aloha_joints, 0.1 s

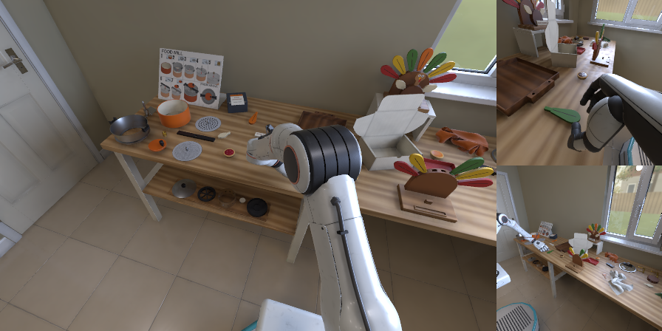R joints -30 45 90 -80 70 147, 726 165 868, 49 -2 -87, 6 -100 6, 30, tips 22 31 157, 23 103 159, 9 62 105, -14 57 94, -30 55 85. Torso joints 532. Base. Camera 19 180 1599, 66 19 -72, 28 -96 0
[-0.530, 0.788, 1.576, -1.389, 1.217, 2.565, 0.22, 0.022, 0.031, 0.157, 0.023, 0.103, 0.159, 0.009, 0.062, 0.105, -0.014, 0.057, 0.094, -0.030, 0.055, 0.085, 0.532, 0.000, 0.000, 0.000]

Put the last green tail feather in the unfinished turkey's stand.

[-0.519, 0.812, 1.557, -1.394, 1.206, 2.569, 0.22, 0.022, 0.031, 0.157, 0.023, 0.103, 0.159, 0.009, 0.062, 0.104, -0.014, 0.058, 0.093, -0.030, 0.055, 0.084, 0.532, 0.000, 0.000, 0.000]
